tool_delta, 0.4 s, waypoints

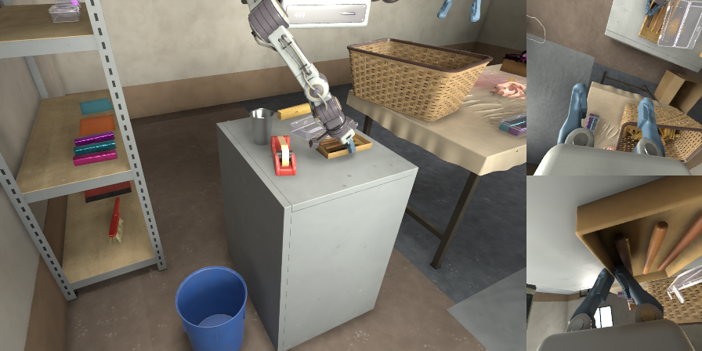R 270 482 876, 52 82 24, -42 0 91, 1. L 495 111 900, -3 100 -4, -49 2 87, 72. Base. Camera 1204, 0 56 83, 100 0 0

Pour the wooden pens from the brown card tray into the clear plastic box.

R499448498500500500499 L500500500
